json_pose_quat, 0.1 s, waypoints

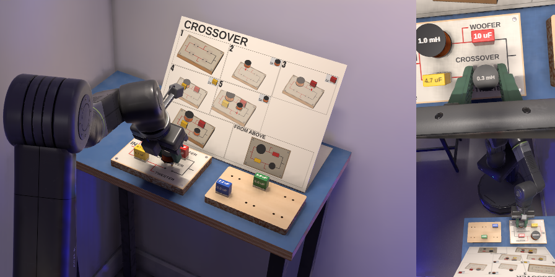R 427 489 65, 34 28 -90, 64 -77 0, 31. Base. Camera 88 -515 935, 31 73 -61, 93 -36 5
{"arm": {"position": [0.427, 0.489, 0.065], "rotation": [0.076, -0.916, -0.332, -0.213], "gripper": 0.031}, "base": [0.000, 0.000, 0.000]}

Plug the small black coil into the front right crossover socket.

{"arm": {"position": [0.427, 0.489, 0.060], "rotation": [0.077, -0.915, -0.334, -0.212], "gripper": 0.021}}
